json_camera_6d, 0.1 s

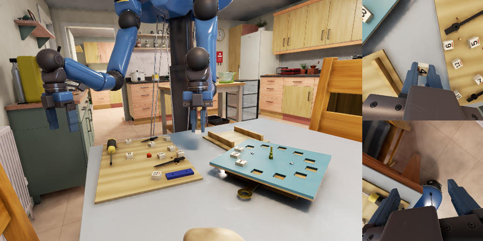R -412 23 676, 4 97 24, -91 -6 42, 94. L 57 26 644, 2 99 14, -99 0 13, 20. Base. Camera 267, -5 -97 -24
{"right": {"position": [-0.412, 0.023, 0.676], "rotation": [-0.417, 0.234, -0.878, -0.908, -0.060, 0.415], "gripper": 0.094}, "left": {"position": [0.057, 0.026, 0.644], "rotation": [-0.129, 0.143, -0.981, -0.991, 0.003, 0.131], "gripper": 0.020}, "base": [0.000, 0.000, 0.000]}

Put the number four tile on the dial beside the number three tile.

{"right": {"position": [-0.412, 0.023, 0.676], "rotation": [-0.417, 0.234, -0.878, -0.908, -0.060, 0.415], "gripper": 0.094}, "left": {"position": [0.083, 0.027, 0.632], "rotation": [0.023, 0.138, -0.990, -0.999, 0.040, -0.017], "gripper": 0.000}, "base": [0.000, 0.000, 0.000]}
